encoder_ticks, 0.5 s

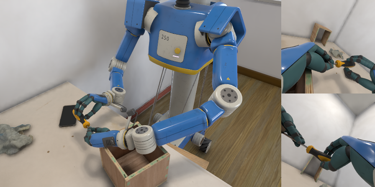R joints 16 22 -39 100 -80 -49 101, 640 -99 859, 94 0 -33, 33 -11 94, 26, tips 15 25 124, 24 64 125, 7 66 125. L joints 54 38 -55 65 137 -37 -4, 670 1 859, -28 -88 -38, -95 31 -2, 0, tips 15 -42 124, 24 -51 125, 6 -52 125. Torso joints 517. Base. Camera 1004 483 1443, -64 -49 -59, -61 79 0
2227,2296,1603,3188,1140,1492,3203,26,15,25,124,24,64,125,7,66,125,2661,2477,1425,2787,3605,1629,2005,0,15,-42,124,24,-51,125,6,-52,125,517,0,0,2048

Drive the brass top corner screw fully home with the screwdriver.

2245,2270,1656,3278,1493,1442,2913,10,17,50,116,22,52,121,6,54,120,2647,2461,1439,2768,3620,1616,1991,10,15,-35,125,24,-60,125,6,-60,125,517,0,0,2048
